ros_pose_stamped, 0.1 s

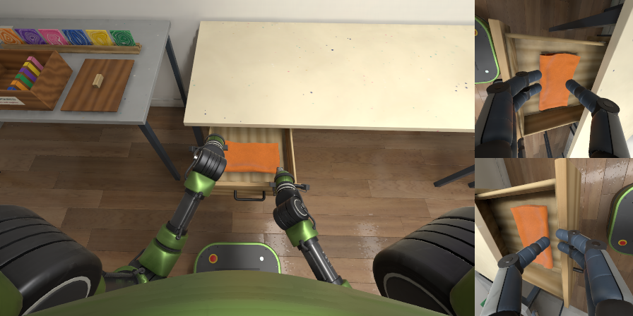R 396 -153 811, 44 -1 -90, -90 2 -44, 10, tips 0 -15 145, 12 11 147, -12 13 147. L 488 72 863, 31 -1 -95, 95 -3 31, 37, tips 0 27 145, 12 -27 147, -12 -26 147. Base. Head 0 63. Camera 94 0 1602, 45 0 -89, 0 -100 0
right_pose: {position: {x: 0.3964, y: -0.1525, z: 0.8114}, orientation: {x: -0.680, y: 0.698, z: -0.161, w: 0.158}}
right_gripper: {position: 0.0098}
right_thumb: {thumb_x: 0.0000, thumb_y: -0.0148, thumb_z: 0.1454}
right_index: {index_x: 0.0115, index_y: 0.0115, index_z: 0.1470}
right_middle: {middle_x: -0.0115, middle_y: 0.0127, middle_z: 0.1469}
left_pose: {position: {x: 0.4877, y: 0.0720, z: 0.8632}, orientation: {x: 0.709, y: 0.688, z: 0.110, w: 0.113}}
left_gripper: {position: 0.0368}
left_thumb: {thumb_x: 0.0000, thumb_y: 0.0273, thumb_z: 0.1454}
left_index: {index_x: 0.0115, index_y: -0.0268, index_z: 0.1465}
left_middle: {middle_x: -0.0115, middle_y: -0.0264, middle_z: 0.1465}
base: {forward: 0.0000, left: 0.0000, turn_left: 0.000}
head: {pan: 0.001, tilt: 1.100}

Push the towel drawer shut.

right_pose: {position: {x: 0.3696, y: -0.1548, z: 0.7963}, orientation: {x: -0.674, y: 0.692, z: -0.184, w: 0.182}}
right_gripper: {position: 0.0060}
right_thumb: {thumb_x: 0.0000, thumb_y: -0.0138, thumb_z: 0.1454}
right_index: {index_x: 0.0115, index_y: 0.0105, index_z: 0.1470}
right_middle: {middle_x: -0.0115, middle_y: 0.0117, middle_z: 0.1469}
left_thumb: {thumb_x: 0.0000, thumb_y: 0.0266, thumb_z: 0.1456}
left_index: {index_x: 0.0115, index_y: -0.0261, index_z: 0.1465}
left_middle: {middle_x: -0.0115, middle_y: -0.0257, middle_z: 0.1465}
